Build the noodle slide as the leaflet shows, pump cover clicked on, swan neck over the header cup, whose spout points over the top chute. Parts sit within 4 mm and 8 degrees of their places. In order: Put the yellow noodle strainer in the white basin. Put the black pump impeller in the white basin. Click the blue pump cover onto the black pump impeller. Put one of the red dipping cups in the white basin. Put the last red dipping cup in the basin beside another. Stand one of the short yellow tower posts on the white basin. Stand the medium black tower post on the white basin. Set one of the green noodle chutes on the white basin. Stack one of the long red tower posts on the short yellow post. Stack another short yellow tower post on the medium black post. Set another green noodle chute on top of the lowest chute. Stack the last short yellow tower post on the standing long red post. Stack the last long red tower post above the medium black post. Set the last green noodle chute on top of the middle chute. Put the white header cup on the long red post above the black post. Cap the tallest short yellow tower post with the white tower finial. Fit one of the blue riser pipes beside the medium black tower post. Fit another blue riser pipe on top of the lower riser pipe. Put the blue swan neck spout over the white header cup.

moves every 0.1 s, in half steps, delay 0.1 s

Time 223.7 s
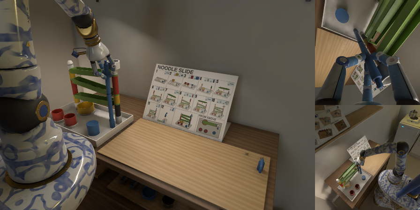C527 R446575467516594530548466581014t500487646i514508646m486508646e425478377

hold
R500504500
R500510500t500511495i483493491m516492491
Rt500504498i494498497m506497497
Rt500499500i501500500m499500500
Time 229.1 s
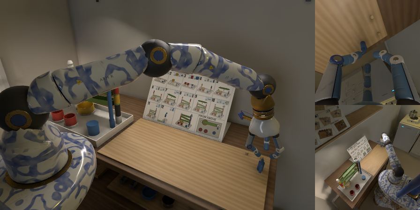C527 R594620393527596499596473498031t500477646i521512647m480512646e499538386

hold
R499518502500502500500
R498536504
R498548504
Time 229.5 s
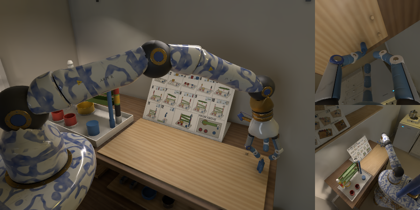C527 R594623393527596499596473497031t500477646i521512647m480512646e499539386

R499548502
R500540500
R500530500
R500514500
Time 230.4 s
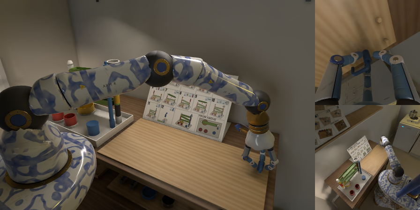C527 R594633394527596499596473497026t500480646i518510646m482511647e501545386

Rt500504500i497499500m503498500
Rt500504498i494496497m506496497
Rt500510494i486492491m513492491
Rt500515491i481489487m519489487
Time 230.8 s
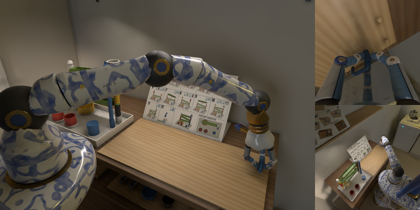C527 R594633394527596499596473497016t500484646i514508646m486508646e501545386

Rt500514492i482490488
Rm517491490
Ri483491490
Rt500513493
R500496500
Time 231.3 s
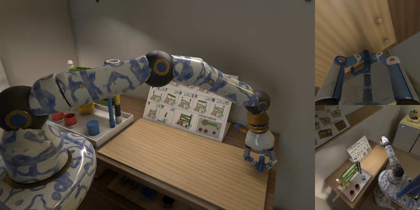C527 R594633394527596499596473497014t500485645i513507645m486507645e501545386

R500480500
R497462501
R488446505500494500500
R474436511500484500500
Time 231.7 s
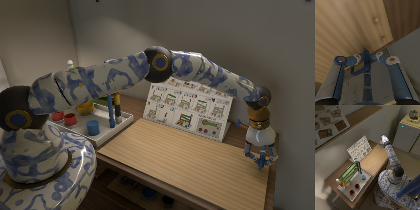C527 R594628394528596499596472497014t500485645i513507645m486507645e500542386

R450436521500470500500
R427442531499456502500
R414446538498448504500
R410450541498446504500
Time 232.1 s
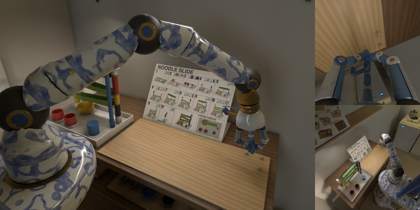C527 R579613400527596507592472527014t500485645i513507645m486507645e490518387

R410454541498446504500e446424492
R409454540498444504500
R408454542498444504500
R410454541498446504500
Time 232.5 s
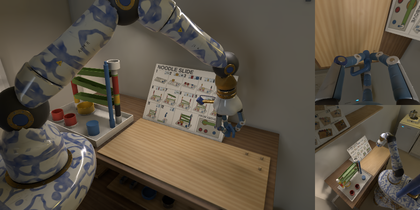C527 R562605408522596515577473558014t500485645i513507645m487507645e481506385

R410456541496444503500
R410456541497444501500
R410454541499444502500
R410454541498446504500
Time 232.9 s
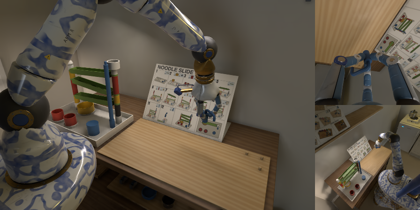C527 R543595417515597521548475584014t500485645i513507645m487507645e469494381

R412456542498446504500
R409456543497444501500
R410454541497444501500
R412454542499444502500
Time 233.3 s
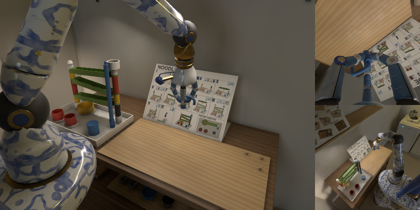C527 R521584427505597523506477597014t500485645i513507645m487507645e456485376

R411454543499444502500
R411456543497446501500
R409454543497446501500
R409454543499444502500
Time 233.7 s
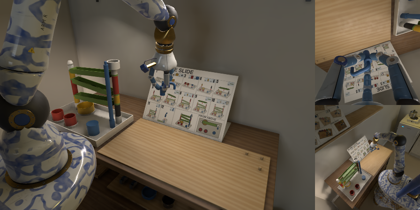C527 R504576435497597522471478593014t500485645i513507645m487507645e449482375

R412454542499444502500
R411454543499444502500
R411454543498444499500
R411454543498444499500
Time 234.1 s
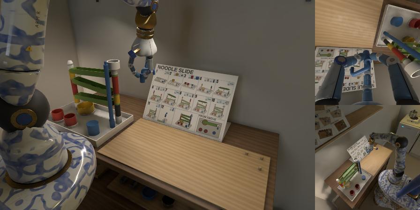C527 R484566444489598518436479574014t500485645i513507645m487507645e442480374

R411454543500446500500
R411456543499446502500
R410456541500446500500
R412458542500446500500
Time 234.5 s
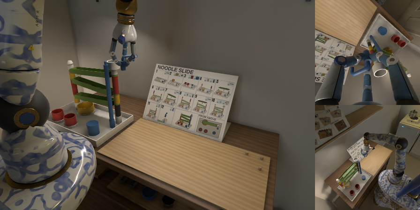C527 R465556454484598512412481543014t500485645i513507645m486507645e438480375

R412462542500446500500
R418472540502450501500
R437490530502462501500
R461506518502476501500
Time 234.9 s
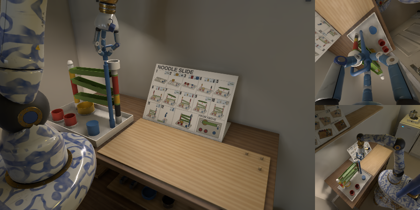C527 R446549463482598505402482504014t500485645i513507645m487507645e437481381

R482508509500488500500
hold
hold
R500500500501500503500
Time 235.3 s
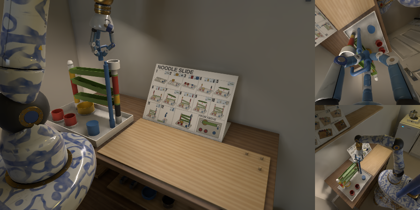C527 R443550464482598504402482499014t500485645i513507645m487507645e437481382

hold
hold
R509500509
R516502517
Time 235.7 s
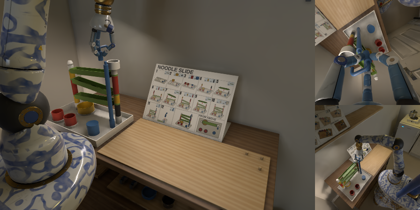C527 R443550464481598504402481499014t500485645i513507645m487507645e437481382

R517502518502502501500
R513502514
R508504506502500501500
R504508505
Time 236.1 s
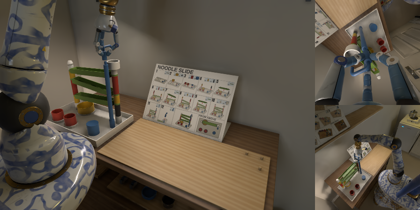C527 R447551467480598505402480499014t500485645i513507645m486507645e440483385

R502506501
R500504500
R500504500
R500506500
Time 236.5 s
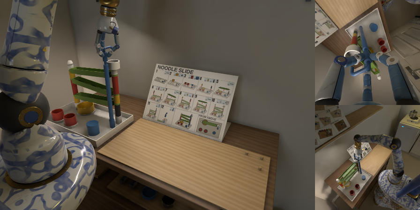C527 R447553468480598505402480499014t500485645i513507645m486507645e440483386

R500508500
R500506500
hold
hold
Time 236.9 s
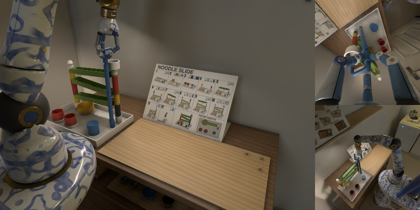C527 R447554468480598505402480499014t500485645i513507645m487507645e441483386

R501500498t500514493i483490489
hold
R500500500
R499506502
R501510503
R502512501
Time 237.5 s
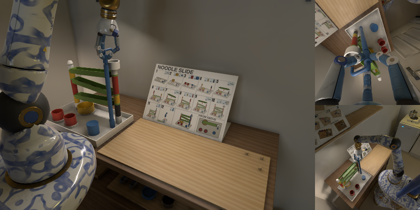C527 R447555468480598505402480499014t500485645i513507645m487507645e441483386

R500512500t500510495i487492493m513494494
Rt500504498i495497498m505498498
R500502500t500499500i501500500m499500500
Rt500499500i501500500m499500500
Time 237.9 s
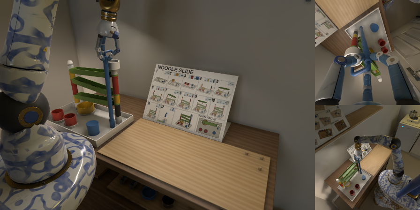C527 R447556468480598505402480499016t500484645i514508646m486508646e441483386

Rt500498500i501501500m499500500
Rt500497500i502501500m499501500
Rt500496500i503502500m497502500
hold
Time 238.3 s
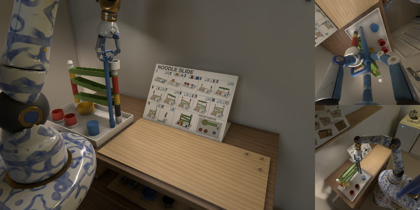C527 R447557468480598505402480499021t500481645i516509646m484509646e441483386

Rt500497500i503502500m497502500
Rt500498501
R500496500t500498501i502502501
R499482497m499501501
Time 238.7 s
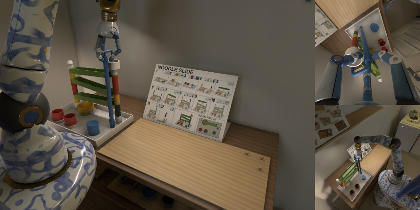C527 R447556468480598505402480499029t500477646i519511646m481511646e441483386

R498468495
R498458492t500499500
R497454489i501500500
R494452481
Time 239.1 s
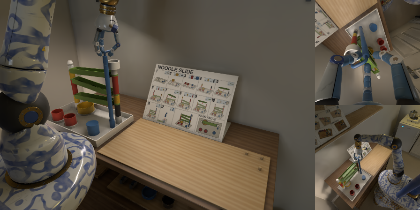C527 R447548466480598505402480499031t500476646i520512647m480512647e439482384

R486456467
R470472446
R458490426
R451498417
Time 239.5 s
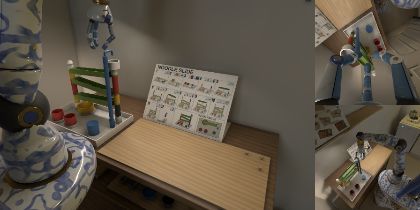C527 R442542458480598506402480499031t500476646i521512647m480512647e434480378

R455500422
R466500441497500501500
R478500461
R490500481
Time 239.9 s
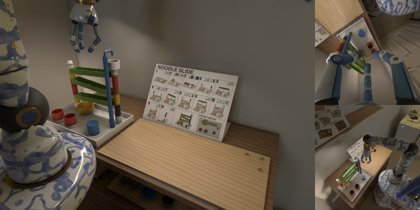C527 R433542443480598506402480499031t500476646i521512647m480512647e421477363

hold
hold
hold
hold
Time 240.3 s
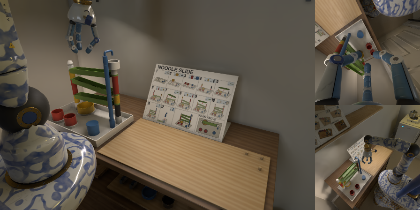C527 R433542442480598505402480499031t500476646i521512647m480512647e419477361

hold
hold
hold
hold
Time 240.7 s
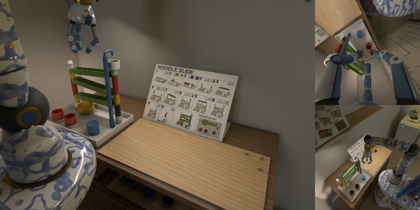C527 R433542442480598505402480499031t500476646i521512647m480512647e419477361

hold
hold
hold
hold
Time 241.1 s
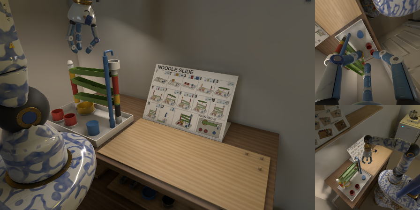C527 R433542442480598505402480499031t500476646i521512647m480512647e419477361

done
